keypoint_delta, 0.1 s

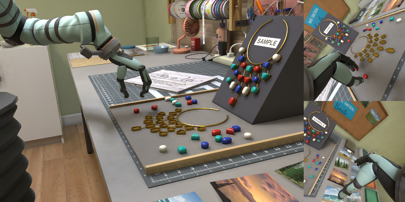R 23 -39 451, 0 100 0, 100 0 -10, 81, tips 13 -10 103, 18 89 104, 3 90 105. L -62 220 774, 0 100 0, -100 0 1, 28, tips 13 -19 105, 17 -60 105, 3 -60 105. Camera 286, -2 30 95, 100 7 0

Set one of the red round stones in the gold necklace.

R499500500501500500501500500 L499505499502500500502499500t500500499i500500500m500500500
